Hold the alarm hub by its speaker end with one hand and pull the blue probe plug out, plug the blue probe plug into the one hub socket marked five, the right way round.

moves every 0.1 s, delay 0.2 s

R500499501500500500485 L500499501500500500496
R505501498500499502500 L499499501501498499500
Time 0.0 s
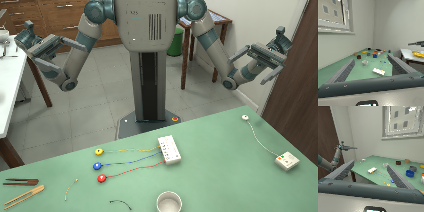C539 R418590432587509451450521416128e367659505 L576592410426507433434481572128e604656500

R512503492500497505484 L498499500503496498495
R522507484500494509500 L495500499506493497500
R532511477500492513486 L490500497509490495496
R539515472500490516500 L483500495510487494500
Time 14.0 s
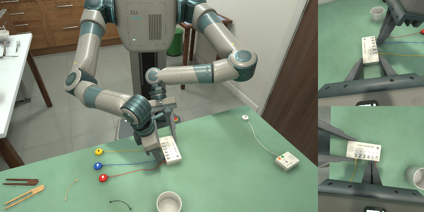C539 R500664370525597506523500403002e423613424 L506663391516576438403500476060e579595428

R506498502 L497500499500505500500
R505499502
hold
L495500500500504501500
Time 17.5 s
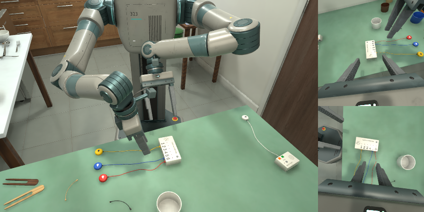C539 R488642367525597506523500403039e414603420 L503640403516577438403500475088e571565423

done
